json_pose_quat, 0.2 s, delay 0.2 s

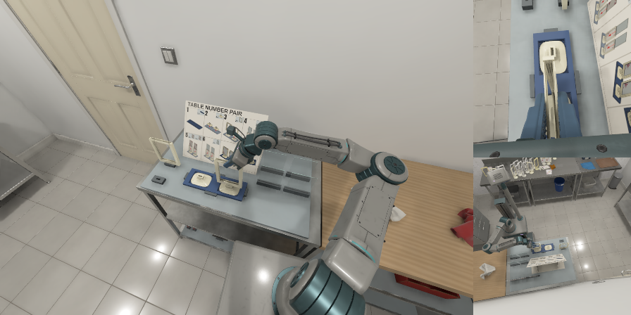R 416 314 209, 2 59 -81, 100 -5 -1, 12. Base. Camera -3 168 748, 64 17 -75, 25 -97 0
{"arm": {"position": [0.416, 0.314, 0.209], "rotation": [0.218, -0.690, -0.653, -0.223], "gripper": 0.012}, "base": [0.000, 0.000, 0.000]}

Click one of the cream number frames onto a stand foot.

{"arm": {"position": [0.416, 0.315, 0.205], "rotation": [0.217, -0.692, -0.653, -0.217], "gripper": 0.000}}
